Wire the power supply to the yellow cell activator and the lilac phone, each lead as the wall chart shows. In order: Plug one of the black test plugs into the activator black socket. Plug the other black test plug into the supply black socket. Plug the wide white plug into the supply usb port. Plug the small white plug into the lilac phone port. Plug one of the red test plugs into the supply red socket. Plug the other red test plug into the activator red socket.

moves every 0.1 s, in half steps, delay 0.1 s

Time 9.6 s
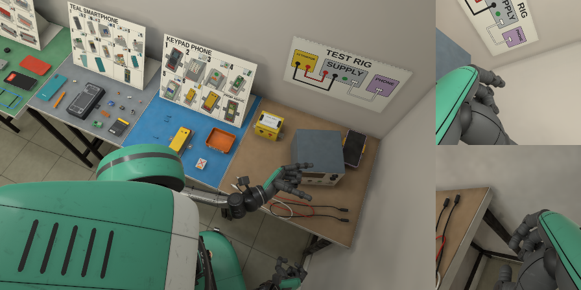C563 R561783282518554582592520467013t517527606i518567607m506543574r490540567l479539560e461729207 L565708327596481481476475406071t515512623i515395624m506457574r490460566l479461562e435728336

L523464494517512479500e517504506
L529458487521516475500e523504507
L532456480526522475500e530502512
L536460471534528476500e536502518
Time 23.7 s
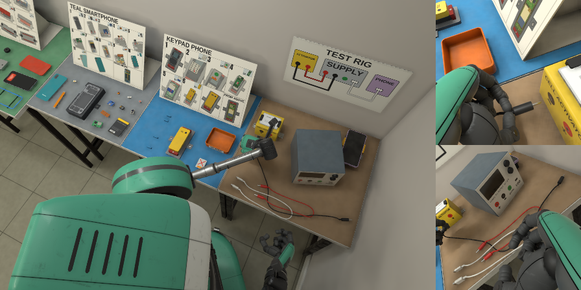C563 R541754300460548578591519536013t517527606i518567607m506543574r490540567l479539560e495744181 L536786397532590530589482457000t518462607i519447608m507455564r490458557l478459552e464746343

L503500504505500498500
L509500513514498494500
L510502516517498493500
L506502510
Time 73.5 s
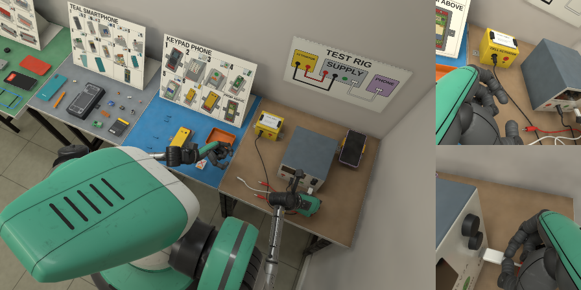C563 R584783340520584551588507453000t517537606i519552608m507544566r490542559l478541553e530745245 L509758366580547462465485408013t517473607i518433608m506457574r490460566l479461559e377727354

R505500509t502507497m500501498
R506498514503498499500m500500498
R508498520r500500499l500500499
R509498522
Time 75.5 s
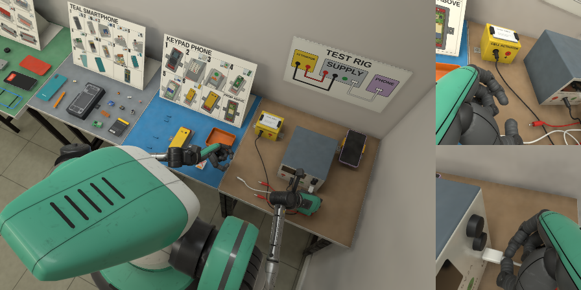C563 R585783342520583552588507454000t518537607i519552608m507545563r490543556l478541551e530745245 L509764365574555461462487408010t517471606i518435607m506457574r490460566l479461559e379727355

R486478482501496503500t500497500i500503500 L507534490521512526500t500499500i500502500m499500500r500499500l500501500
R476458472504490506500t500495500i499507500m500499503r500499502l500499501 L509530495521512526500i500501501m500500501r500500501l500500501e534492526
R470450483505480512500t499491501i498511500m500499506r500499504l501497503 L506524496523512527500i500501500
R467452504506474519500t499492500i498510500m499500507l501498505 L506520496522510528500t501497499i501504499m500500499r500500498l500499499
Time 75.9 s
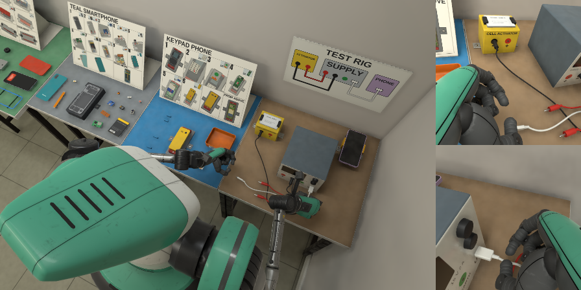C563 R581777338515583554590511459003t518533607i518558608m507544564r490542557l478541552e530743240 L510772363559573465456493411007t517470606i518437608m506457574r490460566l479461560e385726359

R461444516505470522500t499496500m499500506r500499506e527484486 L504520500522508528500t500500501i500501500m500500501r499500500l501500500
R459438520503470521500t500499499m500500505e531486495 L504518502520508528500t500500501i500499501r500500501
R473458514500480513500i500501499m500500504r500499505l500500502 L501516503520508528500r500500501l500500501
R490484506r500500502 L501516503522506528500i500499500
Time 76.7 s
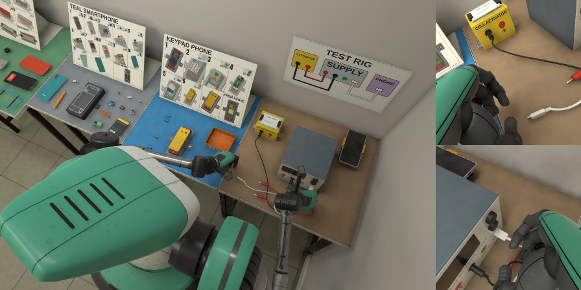C563 R571765341490582557594526480013t518527606i517567607m506544574r490540566l478539558e535740237 L510782364522597487447500415007t518469607i518437608m506457575r490460566l478461560e401725365

Rl500500501 L508518493
hold
L500500500500500500500
hold
L503504499
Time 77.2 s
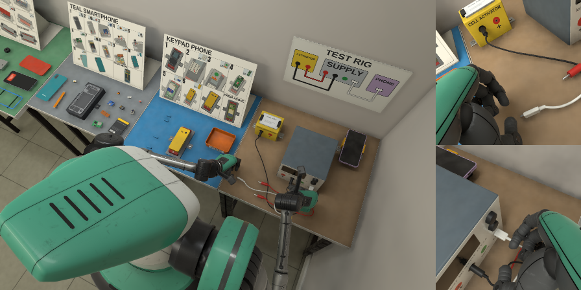C563 R571765341490582557594526480013t518527606i517567607m506544574r490540566l478539560e535739237 L512785363521597487448500415007t518469607i518437608m506457575r490460566l478461560e405726364

L514524494500502500500
L524542487
L521542488502502501500
L512534493
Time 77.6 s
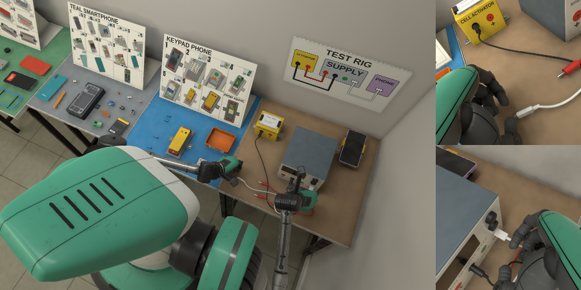C563 R571765341490582557594526480013t518527606i517567607m506544574r490540566l478539560e535739237 L514790362521597487447500415007t518469607i518437608m506457575r490460566l478461560e408728362

L506526496
L503520499
L501510498
hold
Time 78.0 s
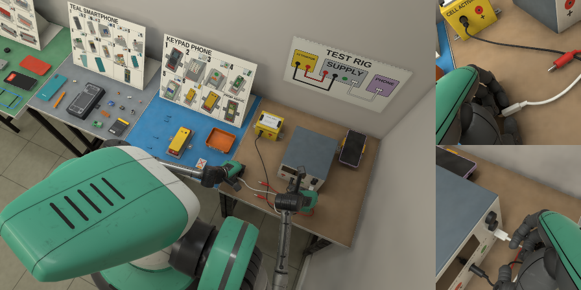C563 R571765341490582557594526480013t518527606i517567607m506544574r490540566l478539560e535739237 L516795361520597488446500416006t518469606i518437608m506457575r490460566l478461560e410731360

Lt500501501
hold
Lt500498501i500503500
Lt500496501i500505500
L499502502
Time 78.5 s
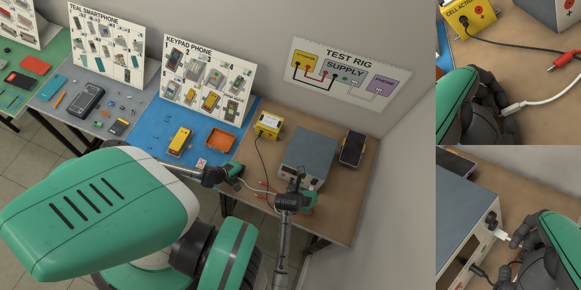C563 R571765341490582557594526480013t518527606i517567607m506544574r490540566l478539560e535739237 L516796361520597488446500416005t517468606i518438608m506457575r490460566l478461560e410731360

L499502502i501505500
Li501505500
Lt500498500i501505500
Lt500498500i500505500
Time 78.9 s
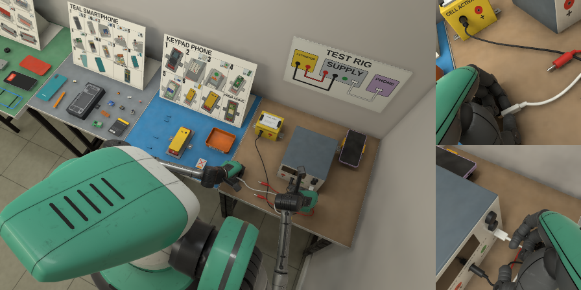C563 R571765341490582557594526480013t518527606i517567607m506544574r490540566l478539560e535739237 L516795361520597488446500416000t518465606i519444608m506457575r490460566l478461560e410731360

Lt500501500i500501500
Lt500499499i500502498m500500498r500500498l500500498
Rt500502500i500498500 L498500499t500496497i501504496m500500497r500500497l501500497
Rt500503499i500498499r500500499 L498482499497502501500t501492496i502507495m500500497r500500497
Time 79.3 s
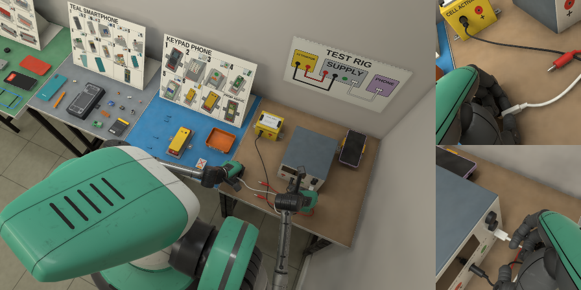C563 R571765341490582557594526480013t518527606i517567607m506544574r490540566l478539560e535739237 L516796361520597488447501416000t518464606i519446607m506457574r490460565l478461559e410731360

Rt500502500i500498500r499500500 L499462502495504502500m500500497r500500497l501499497e498480521
Rt500502499i501497499r500500499 L501462503488512507500t500495498i500505498m500500497r500500497
Rt500506498i501494498m500500497r500500497l501500498 L502476501482520514500t500496499m500500497r500500497l500500498
Rt499500500i500499500m500500501r500499500l501500500 L504484502480524514500t501495498i500506497m500500497r500500497l500500498
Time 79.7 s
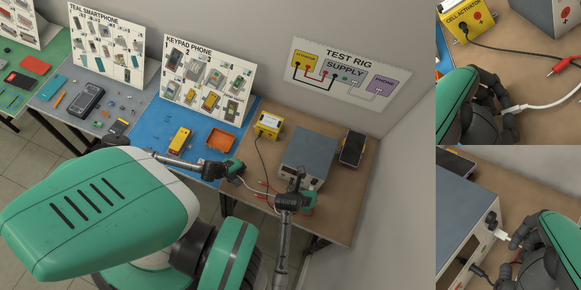C563 R571765341490582557594526480009t518530606i518564607m506544574r490540566l478539560e535740237 L516790361516597480442493419000t518463605i520446607m506457569r490460561l479460555e410727363

Rt500498501i499502501m500500501r500500501 L504488502477524515500t501493497i501508496m500500497l500500498
Rl500500501 L504488502478524518500t501492496i501509495m500500497r500499497l500499498
R498500499501498498500 L504484500481526520500t501491495i502509494m500500497l500499498
R487506500500494491500 L504478500483526521500t501489494i502510493l500499498
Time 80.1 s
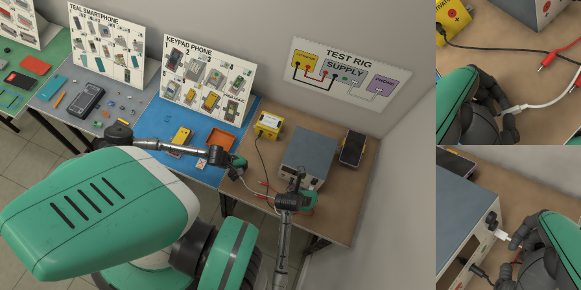C563 R571765341490582557594526480009t518530606i518564607m506544574r490540566l479539559e535740237 L516787360498593464430473433000t517464606i519446608m506457566r490459558l478459553e414721368

R473512500498488481500 L504474500485524522500m500499498r500499499
R462518501498484472500 L504472500487524522500t502489494i502511493l500499499
R456522503498480468500 L504472500487524522500t501491496i500510495m500499499r499499499
R454522504499478466500e495488478 L504472500489522519500t501492496i500509495m500499499r499499499
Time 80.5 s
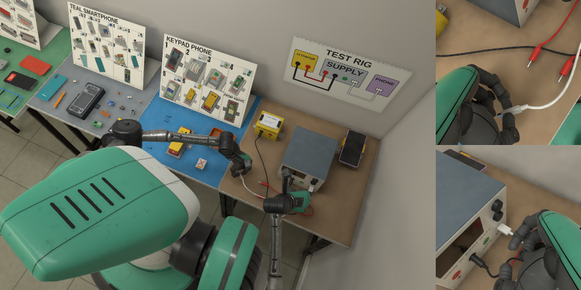C563 R566768342498583555599511488010t518529606i518565607m506544574r490540566l479539560e534738233 L516781360477587456425455451000t517463606i519446608m506456563r490458557l478458551e423716370

R451518505501478467500e496488480 L504476500490516515500t501495498i501506497
R445514507500478469500e494492486 L503486499496508509500r500499499
R444508510500478469500e495498493 L500494500
R439502515498476468500 Lr500499500
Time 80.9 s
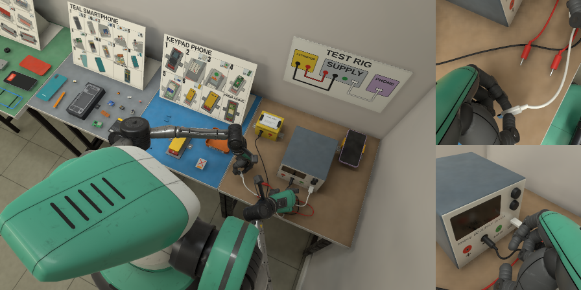C563 R555772343509583555599486505010t518529606i518565607m506544574r490540566l479539560e532736229 L517777360464582455426446461000t517464606i519446608m506455563r490457556l478458551e431712370

R433496518497474470500
R429488523496474471500
R426482524496474471500e495510515
R422480513501474471500e498504508
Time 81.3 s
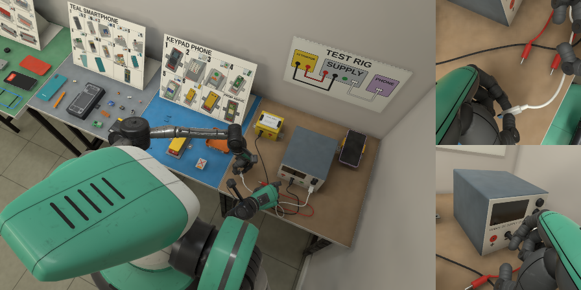C563 R541770347518581555591464523010t518529606i518565607m506544574r490540566l479539560e531738231 L516777360465582455426446461000t517464606i519446608m506455563r490457556l478458551e431712370

R420482501503476470500e497500496
R424492492506476474500
R433500492508478479500
R460512505506488487500
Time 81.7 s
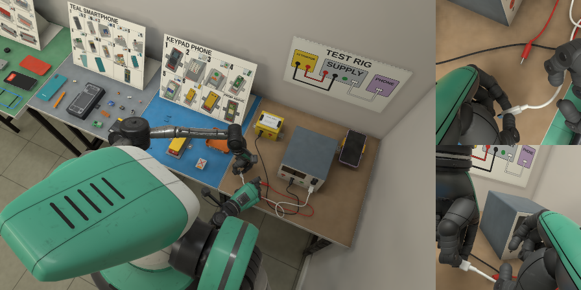C563 R525767347525576561576446537010t518529606i518565607m506544574r490540566l479539560e530738231 L516777360465582455426446461000t517464606i519446608m506455563r490457556l478458551e431712370

R488518521
R500512518500498500500
R501504507
hold
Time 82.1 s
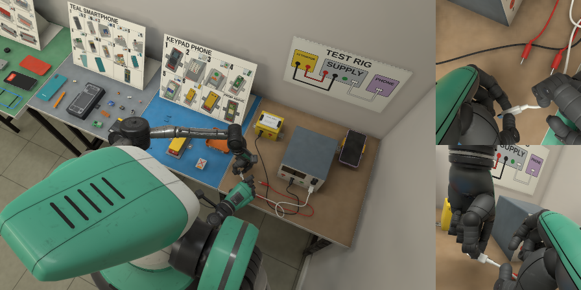C563 R522769350525573563572442538010t518529606i518565607m506544574r490540566l479539560e528740233 L516777360465582455426446461000t517464606i519446608m506455563r490457556l478458551e431712370

hold
hold
hold
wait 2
R497510510502510510500
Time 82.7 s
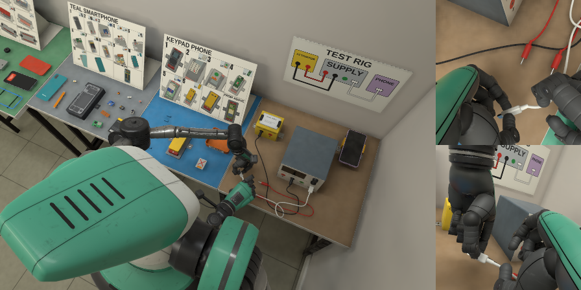C563 R522769350525574563572443539010t518529606i518565607m506544574r490540566l479539560e529740233 L516777360465582455426446461000t517464606i519446608m506455562r490457556l478458551e431712370

R494520517505518518500
R495520520504514515500
R500518518501506507500
R504514515
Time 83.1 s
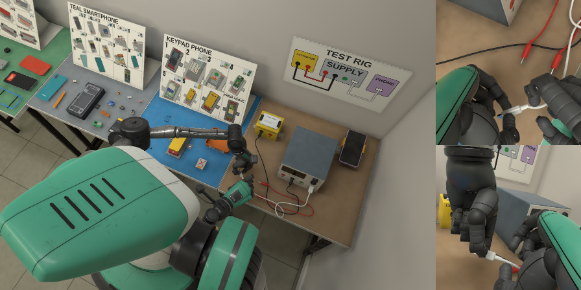C563 R521773353523574563580449531010t518529606i518565607m506544574r490540566l479539560e523743236 L516777360465582455426446461000t517464606i519446608m506455563r490457556l478458551e431712370

R504512511
R502508505
hold
hold
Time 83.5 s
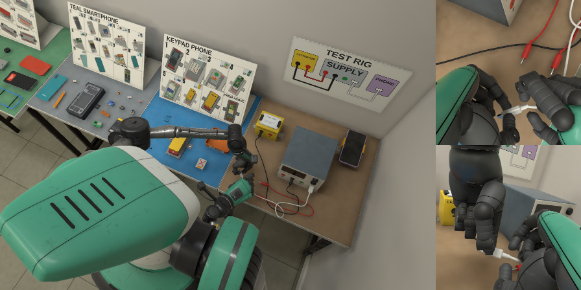C563 R521775356523574563581449530010t518529606i518565607m506544574r490540566l479539560e522744239 L516777360465582455426446461000t517464606i519446608m506455563r490457556l478458551e431712370

hold
hold
hold
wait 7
R499500502t500503500i500497500 Lt502495498i502506495
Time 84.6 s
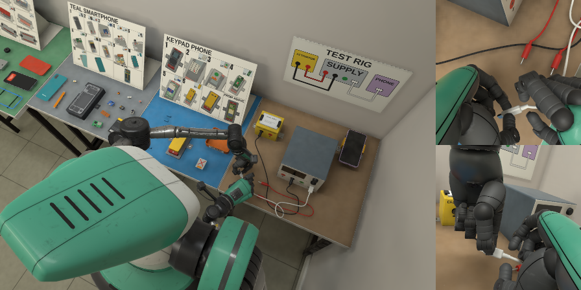C563 R521775356523575563581449530010t518529606i518565607m506544574r490540566l479539560e522744239 L516777360465582455426446461000t517464606i519446608m506455563r490457556l478458551e431712370

Rt500505500i501496500
R499498502i501495500
Ri501495500
Ri500495500
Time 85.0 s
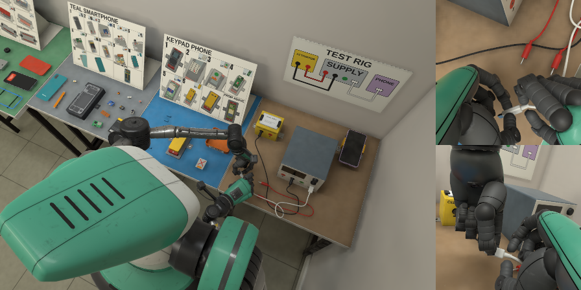C563 R521775356523575563581449530003t518534606i519560608m506544574r490540566l479539560e522744239 L516777360465582455426446461000t518464606i521447607m506455563r490457556l478458551e431712370

Rt500501500i500495500
Rt500502500i500495500
Rt500503500i501495500
Rt500503500i500501500
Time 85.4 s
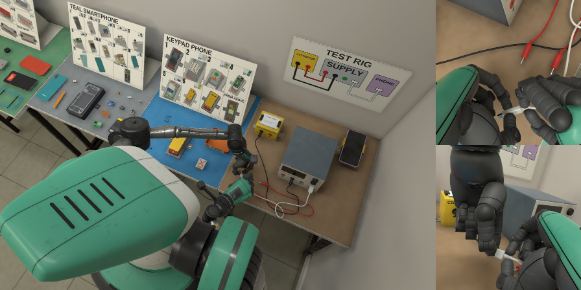C563 R521775356523575563581449530000t518535606i519555608m506544574r490540566l479539560e522744239 L516777360465582455426446461000t518464606i521447607m506455563r490457556l478458551e431712370

Rt500501499i500498499
Rt501503498i501495497m500500498r500500498l500501498
Rt501504498i501493497m500500497r500500497l501500497
Rm500500497r500500497l501500497
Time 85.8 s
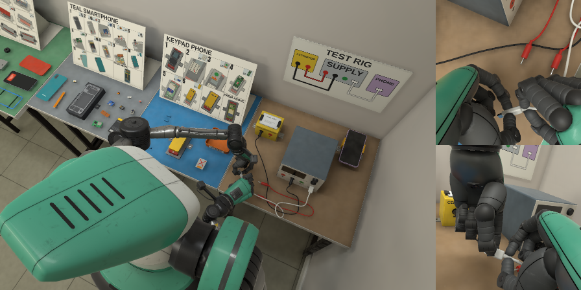C563 R521775356523575563581449530000t518537606i519554608m506544573r490540565l479539558e522744239 L516777360465582455426446461000t518464606i521447607m506455563r490457556l478458551e431712370

Rt500504498m500500497r500500497l501500497 Lt501497499i500504498
Rt500503499i501496498m500500497r500500497 Lt500499500i500501500
Rt500502499i501497499m500500497r500500497l500500498 Lt500501500i500499500
Rm500500497r500501498l500501498 Lt500502500i500498500
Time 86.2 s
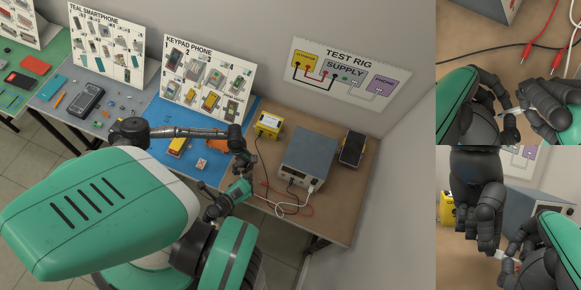C563 R521775356523575563581449530000t518537606i519553608m506544569r490540561l479539555e522744239 L516777360465582455426446461000t518464606i520446608m506455563r490457556l478458551e430712370

Lt500502500i500498499
Lt500503500i500497500
Lt500507501i499491500m500501503r500502502l500501502
R500500500 Lt499508501i498490500m500502507r500501503
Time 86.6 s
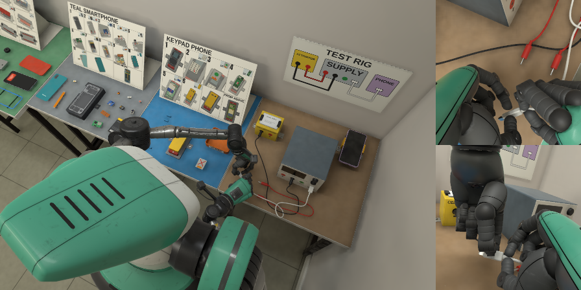C563 R521775356523575563581449530000t518537606i520553608m506544567r491541559l479540553e522744239 L516777360465582455426446461004t518468607i520443608m506455563r490457556l478458551e431712370

Lt500505500i498492500m500502507r500502507l501502505
Lt500500499i498496500m500500507r500500505l501501503
Lm500500505r500500503l501502504
Lr500500502l501502503
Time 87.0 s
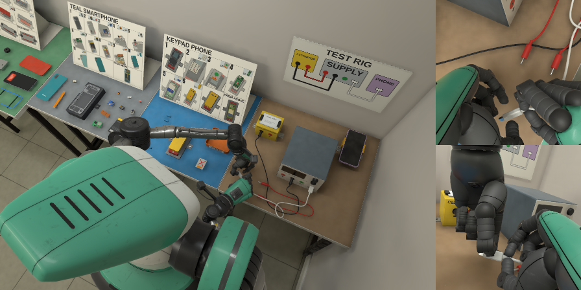C563 R521775356523575563581449530000t518537606i520553608m506544567r491541559l479540553e522744239 L516777360465582455426446461013t518473607i518433608m506457571r490459562l478460556e431712370

L503494504m500500502r500500502l501501503
L508478515r500500502
L514462525498496499500r500500502
L524454523491484496500r500501501l500499501
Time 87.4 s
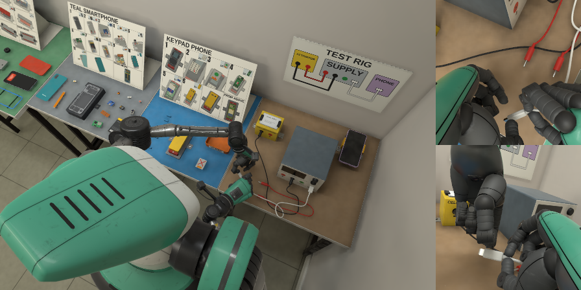C563 R521775356523575563581449530000t518537606i520553608m506544567r491541559l479540553e522744239 L518774362465582454426446460012t518473606i518433608m506457574r490459565l479461559e431712370

L530456517487474491500r500501501
L529466505485470490500
R509494495499504502500 L527472500484468488500e490502502
R532482485498514504500 L529474496484466488500e487504503
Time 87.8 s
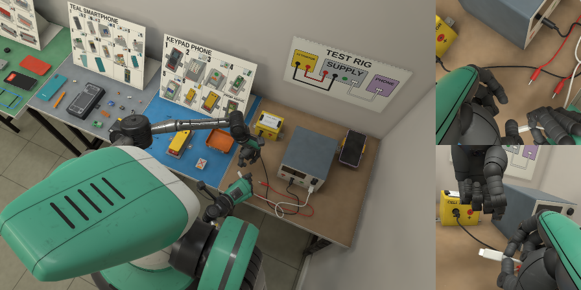C563 R521775356523575562581449530000t518537606i520553608m506544566r491541559l479540553e522744239 L524766364479578441431446452012t518472606i518433608m506457574r490460566l479461560e432710371

R555470474499522506500 L530472497484464488500e488506501
R573462465498530508500 L535472497486464488500
R582456460497534510500t500503499i500497498r499501500e501492485 L539468501488464488500
R585454459497536510500t500504499i500496498 L546468502490464488500
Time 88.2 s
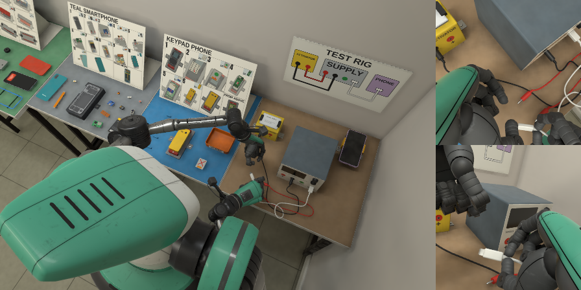C563 R534769350530577557588455516000t518537606i520553608m506544566r491541559l479540553e522743236 L532759363503572431440446441012t518472606i518433608m506457574r490460566l479461560e430711371

R586454460500536509500t500504498i500495497m500501499r499501499 L551466505492464489500
R588458461500534509500t501505498i501495497m500501498r500501498l500501499 L555462507494462490500
R591464460501532512500t501506497i501494497m500501498l500501498e500500500 L556460508495462491500
R596474463502530514500i501494496m500500498r500501498e506500501 L558458504495462488500
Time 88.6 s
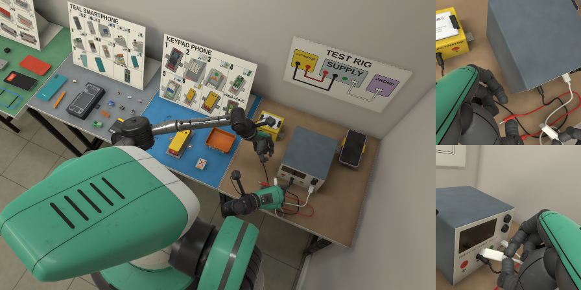C563 R553760341536579549592462494000t517537606i519552608m506545565r490542558l479541553e521742234 L544752364528567431454447429012t518472606i518433608m506457574r490460566l479461560e433711370

R599490466503526517500m500500498r500501498e508498502 L561456503495462488500
R602504470505520518500e513496500 L561454503495464488500
R603516472506516521500e516496499 L560454500495464487500e533482492
R604522475506514521500e519498503 L560452496496462485500e532468498
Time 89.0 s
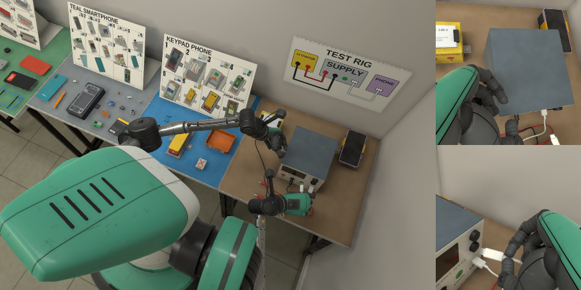C563 R574759333533583545594475477000t517537606i519552608m506545563r490543556l478541551e523741233 L558742366551561440470447421012t518472606i518433608m506457574r490460566l479461560e440709368

R604524480507512521500e524498510 L561448494496462485500e536454500
R603526486508512524500e532502520 L562450492496464485500e542448496
R598530499507512526500e540508537 L560452492498466486500e543448490
R587536523507512530500e546512560 L549460495500472487500e539454488
